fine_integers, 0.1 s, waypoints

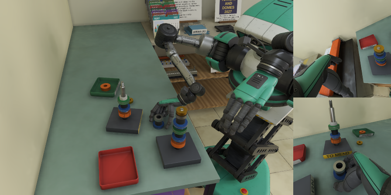R 529 -160 14, 59 20 -78, 32 -95 0, 44, tips 15 6 124, 15 87 125, 6 43 74, -10 41 65, -21 40 59. L 529 172 281, 0 0 -100, -100 0 0, 96, tips 15 12 123, 21 -106 124, 4 -106 125, -13 -107 122, -28 -104 102. Base. Camera 1006 396 691, -48 -65 -59, -80 60 -1
52920,-15974,1445,-28339,-4622,-9936,4373,1487,623,12436,1479,8678,12548,619,4313,7388,-992,4093,6523,-2133,3951,5910,52949,17163,28080,22219,-22207,-29,9600,1510,1200,12309,2107,-10566,12423,401,-10619,12530,-1251,-10690,12154,-2812,-10438,10221,0,0,0

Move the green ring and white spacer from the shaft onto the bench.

51521,-16179,3445,-28340,-4620,-9937,4862,1487,323,12436,1479,9078,12548,620,4362,7328,-992,3993,6623,-2094,3960,5951,52968,17140,28122,22213,-22213,-2,9600,1510,1200,12308,2107,-10566,12423,401,-10620,12530,-1251,-10690,12154,-2812,-10438,10221,-29,-20,-8
